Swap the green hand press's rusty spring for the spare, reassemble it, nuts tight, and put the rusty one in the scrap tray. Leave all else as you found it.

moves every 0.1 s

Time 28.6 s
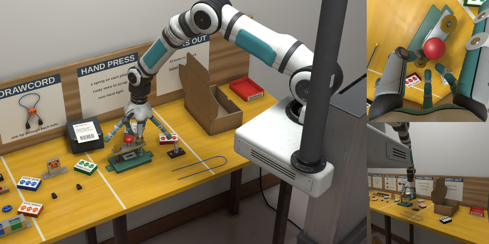C536 R463815665491599494479504598039t500468648i613464629m515521647r486520646l387464629e525677630

R514499502t500505498r500501500
Rt500507498
R502499501t500508497
Rt500509497
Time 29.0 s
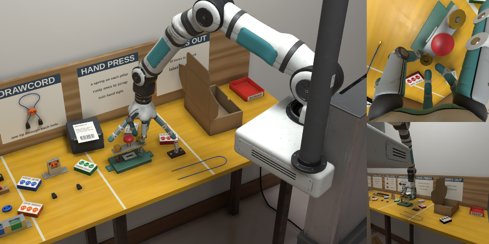C536 R465815666491599494479504598038t500470648i613464629m515521647r485521646l387464629e526676631

Rt500509497
R503498505t500509497
R507498512t500510496
R512498507
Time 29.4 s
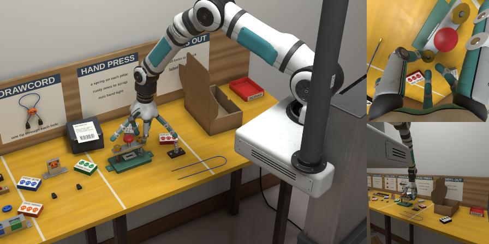C536 R468815668491599494479504598037t500472647i613464629m515521647r485521646l387464629e527676632

R516498488t500511496
R509498473t500507497
R489499476t500498501
R474499486t500494502
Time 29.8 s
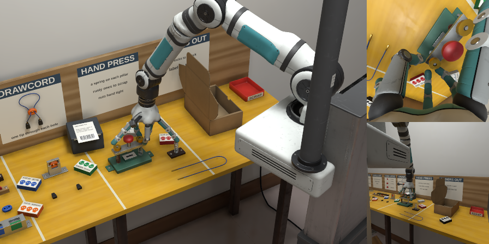C536 R467815660490599495479503598035t500479644i613464629m511528647r485521646l387464629e527672629

R471500492m503494499
R480500503t500496502m502494499
R494500520r509495498
R508500525m501499500r508493497
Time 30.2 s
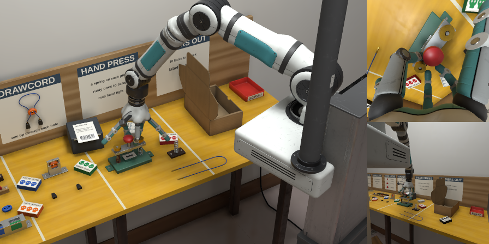C536 R460815664491599495479503598036t500474647i613464629m515521647r484522647l387464629e524677629

R517499515r502497499
R519499507t500502499r500499500
R518499511t500506498
R516499506t500508497
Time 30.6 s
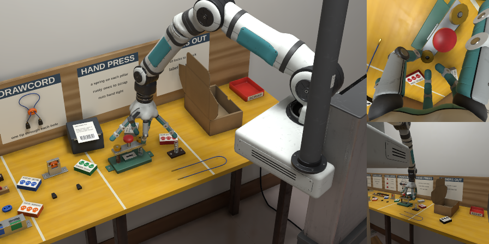C536 R467815668491599494479504598039t500469648i613464629m515521647r485521647l387464629e527676632

R517499487t500509497
R509499473t500507497
R489498476t500500499
R475499486t500498501
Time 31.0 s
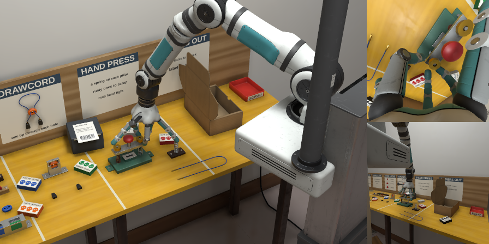C536 R466815660490599495479503598037t500476645i613464629m513528648r485521647l387464629e526672629

R472500492m501494499
R480499504t500498501m501493498
R493500520m501498499r509495497
R507500525m501499500r509494497
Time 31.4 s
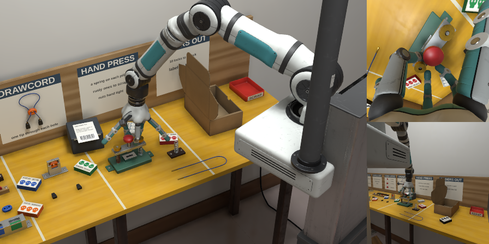C536 R460815664491599495479503598036t500474646i613464629m515520646r484521647l387464629e524677629

R517499515r503498499
R519498507r501500500
R517499511t500506498r499501500
R515498506t500508498
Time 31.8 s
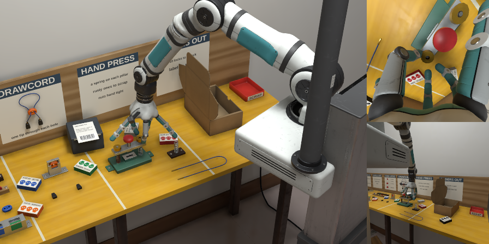C536 R467815668491599494479504598039t500469648i613464629m515521647r485521646l387464629e527676632

R517498487t500509497
R509499473
R490499476t500499500
R475499486
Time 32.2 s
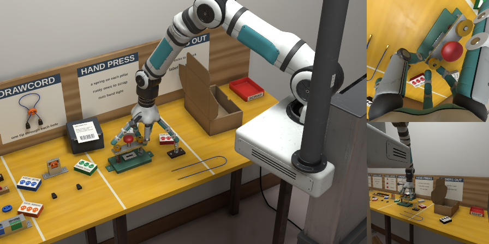C536 R466815660490599495479503598038t500476646i613464629m515527648r485521646l387464629e526672629

R472500492m501494498
R480499504m500495499
R494499520m500499500r508493498
R509500526r505493498
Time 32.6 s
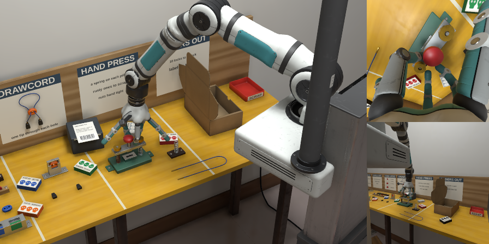C536 R460815664491599495479503598036t500474646i613464629m515521647r485522647l387464629e524677629

R517499516r501497499
R519499507r499500500
R516499510t500507498r499501500
R515499506t500508498
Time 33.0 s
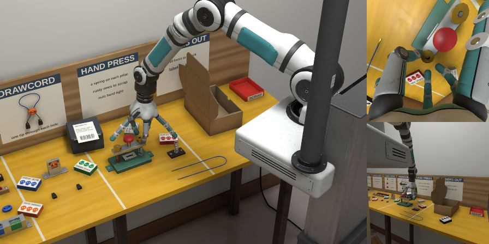C536 R467815668491599494479504598039t500469648i613464629m515521647r485521646l387464629e527676632

R517499487
R509498473t500505498
R489498475t500499500
R474499486
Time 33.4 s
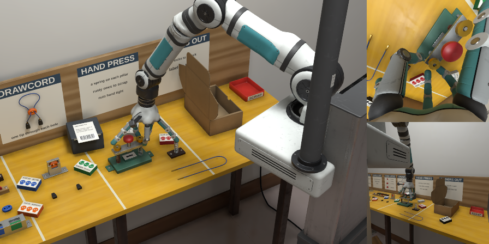C536 R466815660490599495479503598038t500476646i613464629m515527648r485521646l387464629e526672629

R472500492m500493498
R484499501500500499500m500495498
R505499509502501497500m500498499r509493497
R517499511503502495500t500503500m499497500r503496498
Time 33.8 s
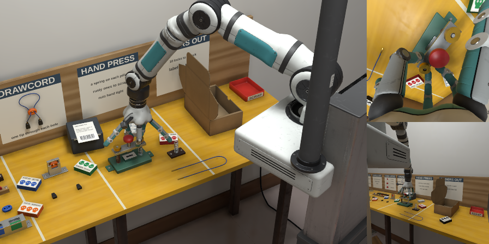C536 R463815661494600497480502598037t500474646i613464629m515521646r484523647l387464629e524676627

R512498507503503495500t500506500m496495500r500499499
R504498503503502495500t500509500m494492500
R500499501502500497500t500501500m499499500r501498500
R501499500500498499500t500505497i498500501m498497498r505492498l502501502
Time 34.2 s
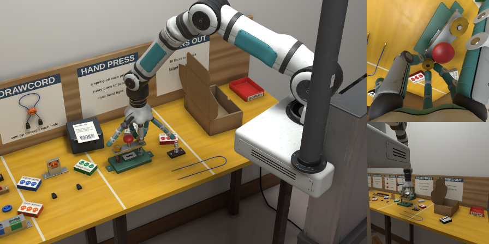C536 R465815662500600500481500598029t500480647i613464629m512517647r484523646l387464629e523676627

R502499500500498500500t500510493i495501504m495493494r508488495l505501504
R502498500500498501500t500513492i494502505m493490493r509488494l506502505
R501498500500497501500t500511494i494502505l506502505
R501497501500497500500t500509496i494502505m494492495r504495497l506502505
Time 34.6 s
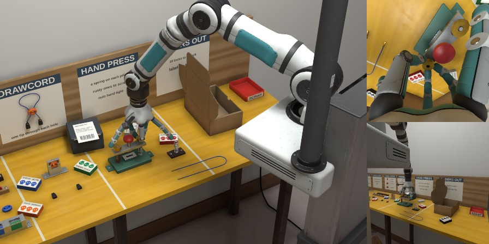C536 R465815662499600500478500597022t500482644i606465635m512515645r489516644l393466634e523676627

Rt500506498i494502505m495494497r503497499l506502505
R501497500500498500500t500507497i494502504l506502504
R501495500500496500500i494502504l506502504
R502493500500494500500t500508496i494502504r504496497l507502504
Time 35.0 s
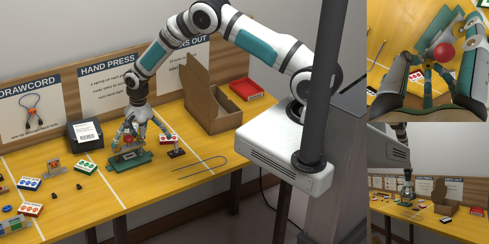C536 R465813662500600500473500596022t500482645i599468640m512516646r488516645l401468639e524675627

R502492500500493500500i493502504m494493496r504495497l507502504
R501490500500492500500i493502504l507502504
R501487500500491500500
R501487500500492500500i496502502l505502503
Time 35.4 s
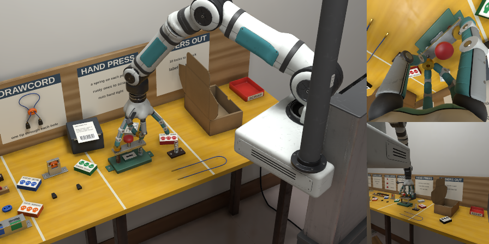C536 R465809663500600500461500592022t500482645i592470644m511516646r488516645l408470643e525672626

hold
R502498499
Ri498500501r505496497
hold
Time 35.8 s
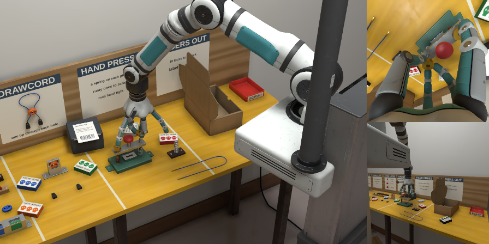C536 R465808662500600500459500591022t500482645i590471645m512516646r488516645l411471645e525671626

R505498498
R513498493
R520502484500499501500
R523510473
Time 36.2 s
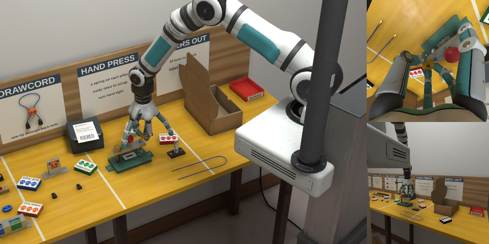C536 R470809657499600500459500591022t500482645i589471645m512516646r489516645l411471645e526668625

R519518463500499500500
R510524458
R500528459500499500500
R492529465
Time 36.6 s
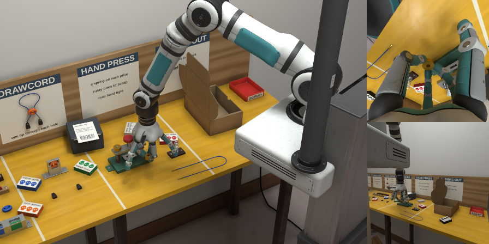C536 R473821640500600500457500590022t500482645i589471645m512516646r489516645l411471645e522669619

R489528474499499500500r505495496
R491526484t500509495m493491494r506494496
R494523492500499500500t501511495m492490494r507493496
R498517498t501512494m492490493r507493495
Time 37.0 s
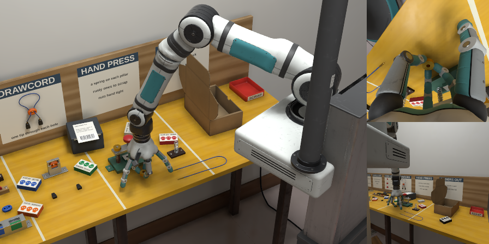C536 R469832634501600500456500590021t500482645i589471645m512515646r489516645l411471645e516680615

R500511500500500501500t500506497m495495497r504496498
R501505500t500500499m499500500r500499500
Rt500499500m500501500r499500500
Rt500499500m500501500r499501500
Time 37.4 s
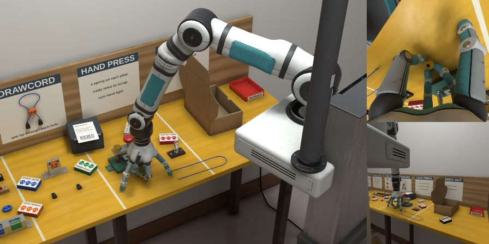C536 R469834634500600500456500590024t500480646i589471645m513517646r488517645l411471645e515682615

Rm500501499r500501499
Rt500499499m501501499r500501499
Rt500495500m503503500r498504500
Rt500493500i512496494m503505500r496505501l489496494
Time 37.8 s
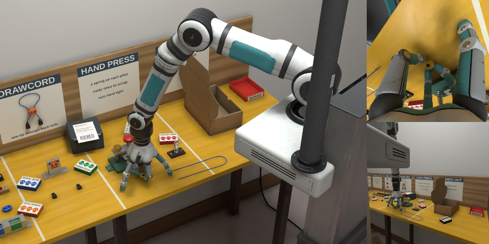C536 R469834634500600500456500590030t500477646i589471645m514518646r487519645l410471645e515682615

Rt500494501i515495491r496505502l487496492
Ri513496492m502503501l484495489
R501494500500499500500t500498501i508498494r499501501l488496491
R501483500500498500500i509497493l489496492
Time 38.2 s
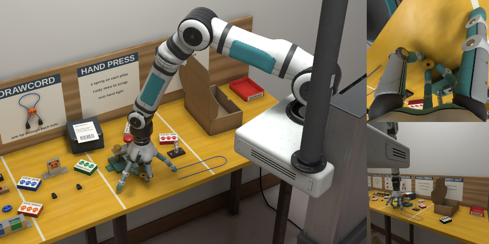C536 R469833634500600500455500590039t500473647i605466636m516522647r484523646l393466634e516682615

R494472499501496499500i508498493l493497494
R483465497501492498500i507498494l496498496
R471462499501488497500t500501500m499499500
R463464507501487497500t500505498i501500499m497497498r502497499l499500500
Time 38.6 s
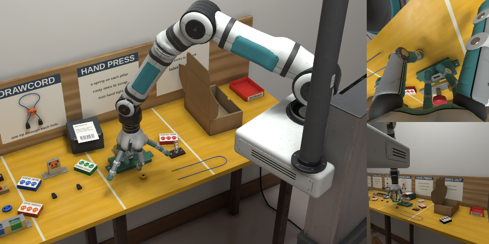C536 R459818634503600502444500583039t500473647i613464629m516522647r484523646l388463629e517675612

R462468517501487497500t500501500i500500499m499499500r500499500l499500499
R467473528501487496500t500502499m498498499r501498499l500501500
R475482534501488497500t500499501i501499499m500500501r500500501l499500500
R486495534501490497500
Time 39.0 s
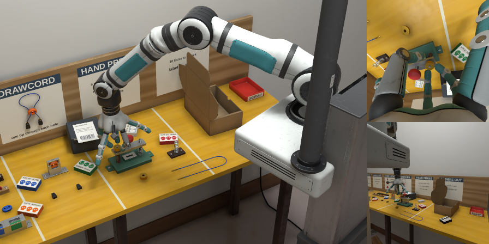C536 R446809646508600504429503571035t500475646i613463629m515520646r485521646l387464629e515680614

R495508526501493498500
R499517513501496500500
R501517503
R502508500
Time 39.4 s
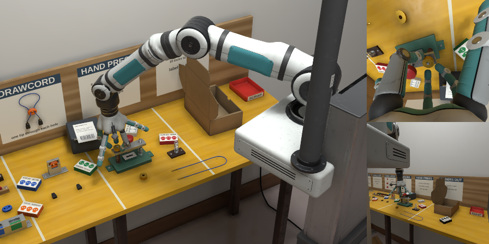C536 R445815651509599505426503567036t500474647i613463629m515521647r484521647l387463629e514689617

R502501499500500500500
hold
hold
R514499506
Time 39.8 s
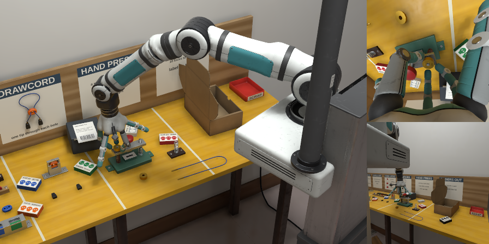C536 R446815651509599505426503567036t500474647i613463629m515521647r485521647l387463629e514690617

R524499510
R514498500
R498499485m498495498
R484500476m497492497
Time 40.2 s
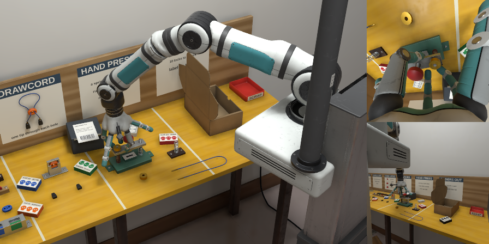C536 R448815650509600505426503567040t500474647i613463629m514529649r485521647l387463629e515686617

R477500477m498490496
R476499499m500492497r503499499
R480500519m501499500r509495497
R496500521r505497498
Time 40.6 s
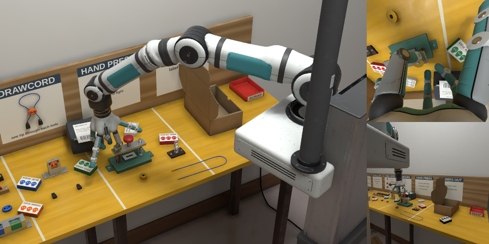C536 R439815651509599505426504567037t500472648i613463629m515520646r484521647l387463629e513696616

R511499511r501499500
R516498512
R515499516t500505498
R522499509t500508497
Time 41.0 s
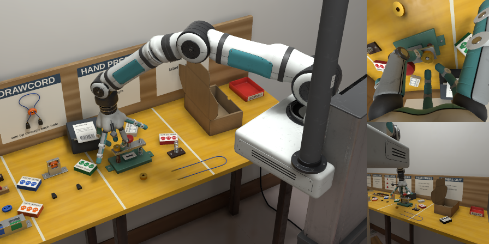C536 R445815656509599505426504567038t500470648i613463629m515520646r485521647l387463629e515694619

R528499496t500509497
R517498484t500503499
R497498479t500499500
R483499475t500498501
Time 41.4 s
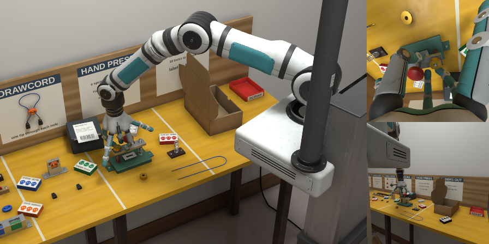C536 R448815650509600505426503567038t500475646i613463629m511529648r485521647l387463629e515686618

R477499477m503493499
R476499499m503493499
R480500520m501498500r508496497
R496499521r504497498
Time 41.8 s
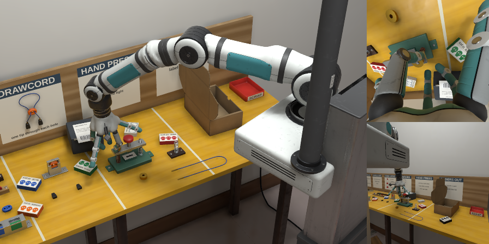C536 R439815651509599505426504567038t500472648i613463629m516521647r485522647l387463629e513696616

R511499510r501499499
R517499512
R516499517t500505498
R522499510t500507497
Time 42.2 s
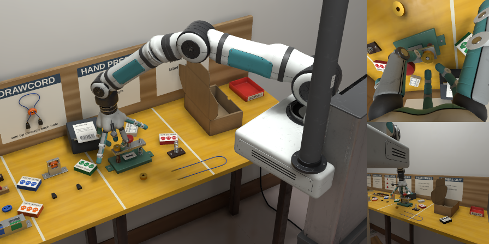C536 R445815656509599505426504567038t500471648i613463629m516521647r485521646l387463629e515694619

R528499495t500508497
R516498484t500503499
R497497479t500499500
R483499475t500498501m501496499
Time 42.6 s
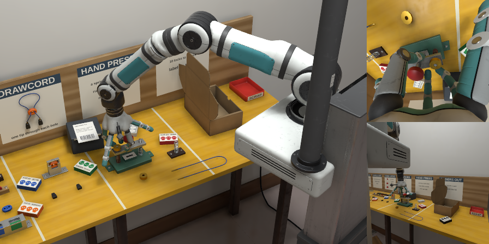C536 R448815650509600505426503567038t500475646i613463629m512529648r485521646l387463629e515686618

R477499477m505492498
R476499499m502493498
R480500520m501498500r507496498
R496500521
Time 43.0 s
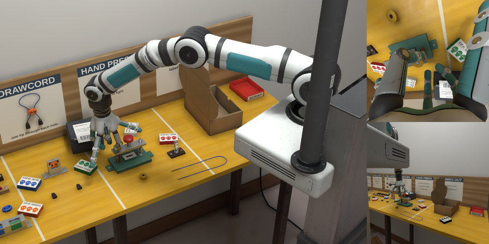C536 R439815651509599505426504567038t500471648i613463629m516520647r484522647l387463629e513696616

R511499510r501499500
R517499512t500504499m499501500
R516499517
R522499509t500508497
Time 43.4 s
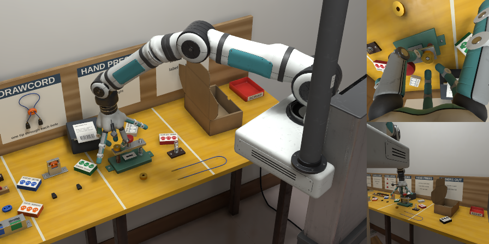C536 R445815656509599505426503567038t500471648i613463629m515521647r485521647l387463629e515694619

R528498495t500508497
R516498484t500503499
R497498479t500499501
R483499476t500498501
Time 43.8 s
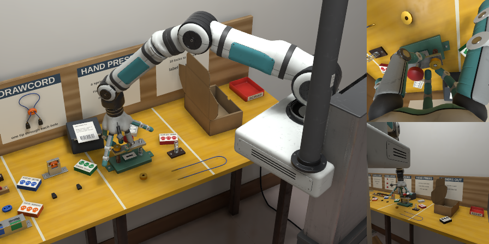C536 R448815650509600505426503567038t500475646i613463629m511529648r485521647l387463629e515686618

R476499477m504493499
R476499499m503492498
R481500520m501497499r507495497
R497499521m501499500r503497498
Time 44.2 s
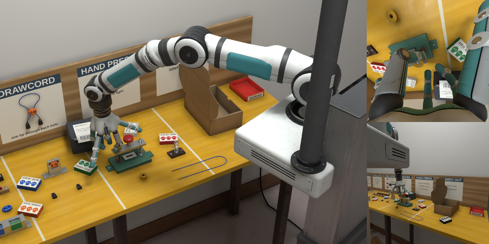C536 R439815651509599505426504567037t500471648i613463629m516520646r485521647l387463629e513696616

R511499510
R516499513
R515499517t500505498r499500500
R521499509t500508497
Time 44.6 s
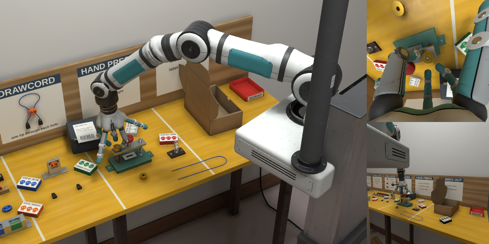C536 R445815656509599505426504567038t500470648i613463629m516521646r485520646l387463629e515694619

R528499495t500509496
R517498484t500503499
R497497479t500499500
R483499475t500498501m501496499
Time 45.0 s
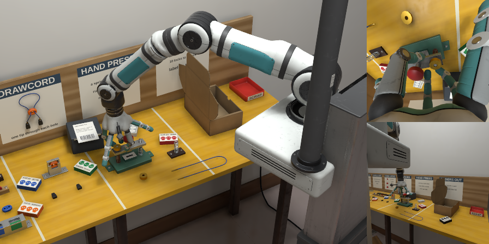C536 R448815650508600505426503567038t500475646i613463629m512529648r484521646l387463629e515686618

R477500477t500498501m505492499
R476499499m502493499r503500500
R480499520m500498500r508496498
R496499521
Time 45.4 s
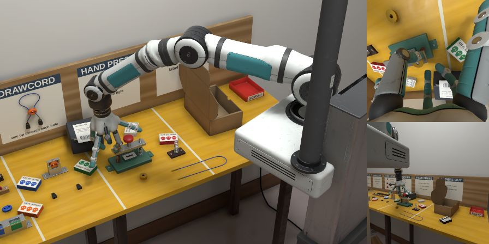C536 R439815651509599505426504567038t500471647i613463629m516520647r484522647l387463629e513696616

R511499511r501499500
R517499512t500504499
R516500516t500506498
R521499509t500508498
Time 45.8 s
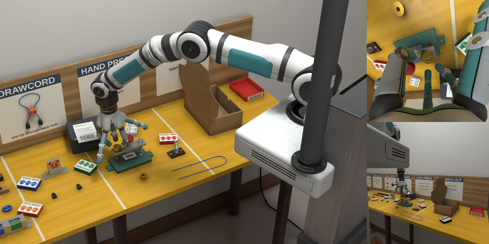C536 R445815656509599505426504567038t500471648i613463629m515521647r485521647l387463629e515694619

R528499496t500509497
R517498484t500503499
R497498479t500499500
R483499475m502496499
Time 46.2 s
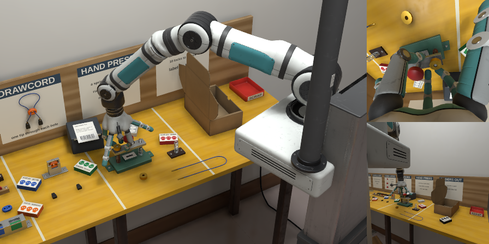C536 R448815651508600505426503567038t500476646i613463629m510529648r485521647l387463629e515686618

R476499477t500498501m504494499
R476499499m504492498
R480500520m501498499r506495497
R497499521m501499500
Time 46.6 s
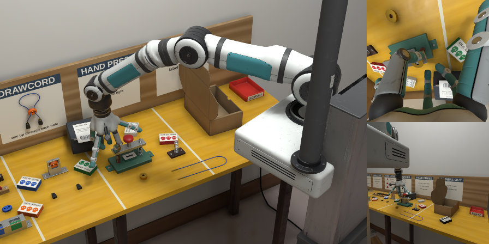C536 R439815651509599505426504567037t500471648i613463629m516520646r484521647l387463629e513697616

R512499511r501499499
R517499513
R515499517t500506497
R521498509t500508497
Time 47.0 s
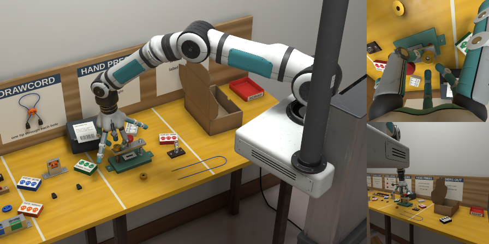C536 R445815656509599505426504567038t500471648i613463629m516521647r485521646l387463629e515694619

R527499495t500509496
R517498483t500502499
R498498478t500499500
R483499476t500498501m501496499
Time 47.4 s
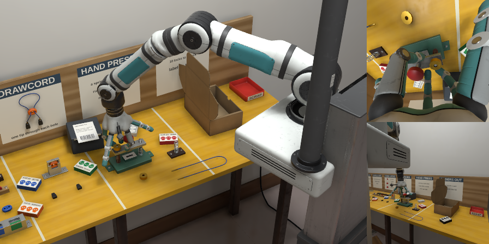C536 R448815650508600505426503567038t500475646i613463629m511529648r485521646l387463629e515686618

R476500477m505492499
R476499499t500499501m503492499r502500500
R479499520m501498500r507496498
R489499521
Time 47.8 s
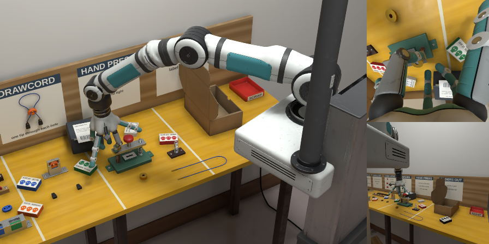C536 R438815651509599505426504567038t500471648i613463629m516520647r485522647l387463629e513697616

R497499508m499501500r501499500
hold
Rt500506498
R503500503t500507498
R510500503
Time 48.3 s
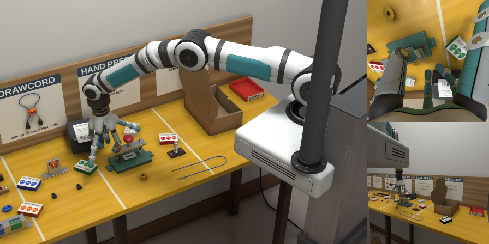C536 R438815652509599504426504567038t500470648i613463629m515521647r485521647l387463629e513699616

R517499505t500508497
R518499513t500507497
R517499518t500508497
R522499510t500511496
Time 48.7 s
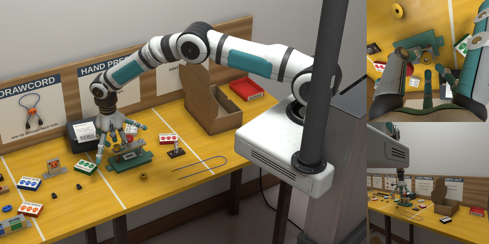C536 R444815656509599504426504567038t500470648i613463629m515521647r485521647l387463629e515694619

R527498495t500511496
R516498484t500503499
R497498479t500498501
R483499475t500495502
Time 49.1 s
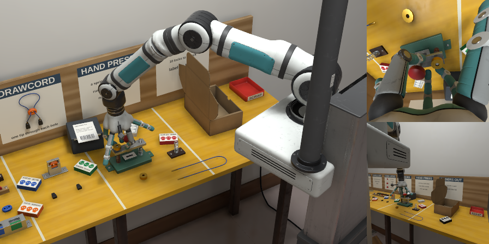C536 R449815652508600505426503567035t500479645i613463629m511528648r485521647l387463629e515686618

R477500477t500495502m505492499
R476499499m503493498
R480499520m500498499r506495497
R497499522
